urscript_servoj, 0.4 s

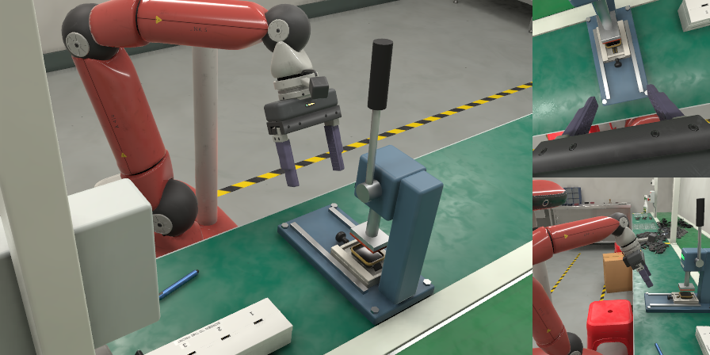R joints -45 -24 -7 110 -21 72 -140, 356 120 109, 47 -1 -88, -1 -100 0, 80. Torso joints 195. Camera 961 -413 646, -67 48 -57, 56 83 4
servoj([-0.7798, -0.4208, -0.1293, 1.9154, -0.3636, 1.2621, -2.4412])
rq_move(69)
set_torso([0.195])

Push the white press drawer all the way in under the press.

halt
